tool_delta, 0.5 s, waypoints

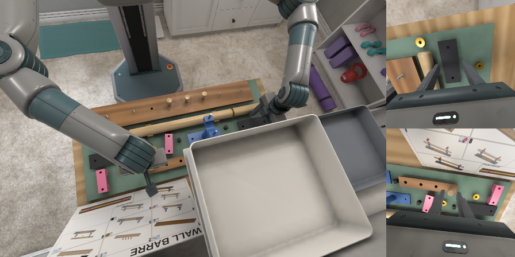R -84 669 62, 0 100 0, -97 0 -26, 38. L 372 723 272, 0 100 0, 26 1 -97, 72. Base. Camera 772, 11 95 30, 99 -11 0

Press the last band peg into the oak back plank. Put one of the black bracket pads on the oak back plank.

R500500521 L500500514499500500500 B500500500
